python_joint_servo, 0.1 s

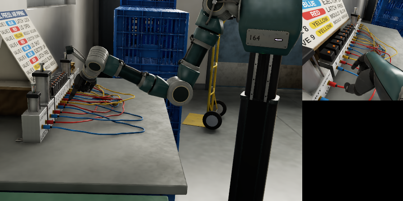R joints 11 15 53 96 -41 -91 99, 262 -661 117, 21 -44 -87, -89 -45 1, 27, tips 15 17 124, 15 75 125, 6 43 74, -10 41 66, -21 39 59. Torso joints 762. Base. Camera 1324 164 492, -87 -40 -28, -43 90 5
arm.servo_j([0.192, 0.265, 0.928, 1.674, -0.719, -1.592, 1.724])
arm.gripper.move(0.027)
arm.move_thumb(0.015, 0.017, 0.124)
arm.move_index(0.015, 0.075, 0.125)
arm.move_middle(0.006, 0.043, 0.074)
arm.move_ring(-0.010, 0.041, 0.066)
arm.move_little(-0.021, 0.039, 0.059)
torso.move(0.762)
base.move(0.000, 0.000, 0.000)

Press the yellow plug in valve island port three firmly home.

arm.servo_j([0.086, 0.281, 1.062, 1.684, -0.608, -1.457, 1.709])
arm.gripper.move(0.014)
arm.move_thumb(0.015, 0.026, 0.124)
arm.move_index(0.015, 0.064, 0.125)
